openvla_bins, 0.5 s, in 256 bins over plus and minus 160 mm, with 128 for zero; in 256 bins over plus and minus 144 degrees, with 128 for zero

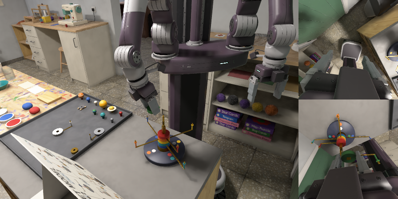R 8 29 748, 32 70 64, -56 -40 73, 47. L 431 -13 758, 6 85 52, -99 12 -9, 94. Base. Camera 621, -6 -86 -51

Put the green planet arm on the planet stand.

138 131 125 128 128 128 99 128 128 128 128 128 128 255 128 128 128
